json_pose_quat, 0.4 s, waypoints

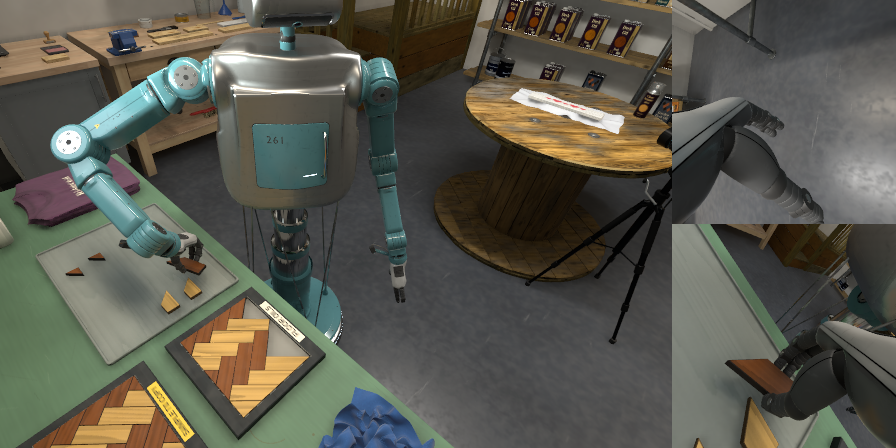R 231 -306 869, 0 0 -100, -87 50 0, 32, tips 15 23 125, 24 71 125, 7 70 125. L 153 391 575, -34 24 -91, -94 -1 35, 96, tips 15 12 123, 21 -106 124, 4 -106 125. Base. Camera 1001 -66 1680, -73 17 -66, 17 98 7
{"right": {"position": [0.231, -0.306, 0.869], "rotation": [0.002, 0.499, -0.867, -0.001], "gripper": 0.032, "thumb": [0.015, 0.023, 0.125], "index": [0.024, 0.071, 0.125], "middle": [0.007, 0.070, 0.125]}, "left": {"position": [0.153, 0.391, 0.575], "rotation": [0.039, 0.678, -0.704, -0.208], "gripper": 0.096, "thumb": [0.015, 0.012, 0.123], "index": [0.021, -0.106, 0.124], "middle": [0.004, -0.106, 0.125]}, "base": [0.000, 0.000, 0.000]}

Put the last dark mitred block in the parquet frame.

{"right": {"position": [0.230, -0.306, 0.869], "rotation": [0.001, 0.499, -0.867, 0.000], "gripper": 0.017, "thumb": [0.015, 0.030, 0.124], "index": [0.024, 0.069, 0.125], "middle": [0.007, 0.067, 0.125]}, "left": {"position": [0.152, 0.391, 0.575]}, "base": [0.033, 0.039, 0.131]}
